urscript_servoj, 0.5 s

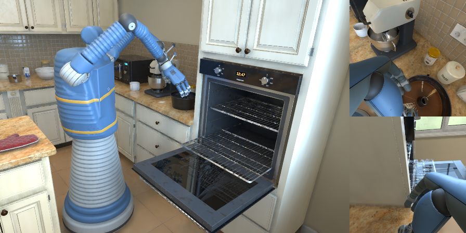R joints 138 -14 48 92 103 52 -17, 689 177 1139, 32 46 -83, 57 -79 -22, 56, tips 27 34 198, 37 116 199, 7 116 199, -22 117 194. L joints 150 51 38 125 93 82 6, 599 410 1176, 58 -18 -79, 33 -84 44, 55, tips 27 -34 198, 37 -115 199, 7 -116 199, -22 -117 194. Torso joints 322. Camera 720 -1713 1625, -5 93 -35, 100 7 4
servoj([2.4087, -0.2411, 0.8386, 1.6139, 1.7981, 0.9017, -0.2965]) # right
rq_move(162) # right
set_thumb([0.027, 0.034, 0.198]) # right
set_index([0.037, 0.116, 0.199]) # right
set_middle([0.007, 0.116, 0.199]) # right
set_ring([-0.022, 0.117, 0.194]) # right
servoj([2.6174, 0.8904, 0.6616, 2.1838, 1.6183, 1.4236, 0.0969]) # left
rq_move(163) # left
set_thumb([0.027, -0.034, 0.198]) # left
set_index([0.037, -0.115, 0.199]) # left
set_middle([0.007, -0.116, 0.199]) # left
set_ring([-0.022, -0.117, 0.194]) # left
set_torso([0.322])

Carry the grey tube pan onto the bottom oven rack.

servoj([2.1400, -0.3338, 0.9318, 1.2250, 1.5935, 0.8801, -0.6064]) # right
servoj([2.5860, 0.9311, 0.5880, 2.1089, 1.6887, 1.4701, 0.3111]) # left
